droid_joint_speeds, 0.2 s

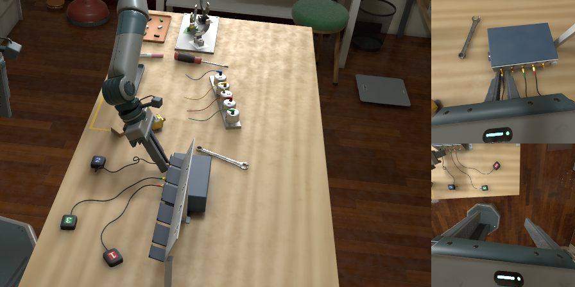R joints 122 56 -94 124 -63 98 -110, 446 -273 390, 0 0 -100, 0 -100 0, 128. L joints 89 29 -121 105 -135 60 -70, 681 143 31, 51 1 -86, 19 -98 10, 14. Torso joints 735. Camera 1087 -1056 1136, -17 76 -63, 96 27 8

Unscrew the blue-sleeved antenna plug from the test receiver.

[0.00, 0.00, 0.00, 0.00, 0.00, 0.00, 0.00, 0.00, 0.06, -0.84, -0.29, -0.60, 0.68, 0.92, -0.50, 0.89, 0.000]
